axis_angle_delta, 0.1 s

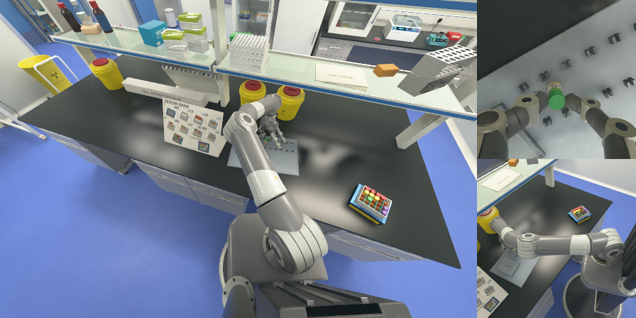R 731 -70 62, -4 -4 -100, -67 -74 6, 18, tips 0 -22 176, 30 121 160, 0 20 179, -30 121 160. Base. Camera 11 154 891, 55 -2 -83, -4 -100 0

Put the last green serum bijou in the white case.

position: 0.0 0.0 0.6; gripper: 0.2; thumb: 0.0 0.7 -0.3; index: 0.0 -0.3 0.2; middle: 0.0 -1.3 -0.5; ring: 0.0 -0.2 0.1
base: 0.0 0.0 0.0
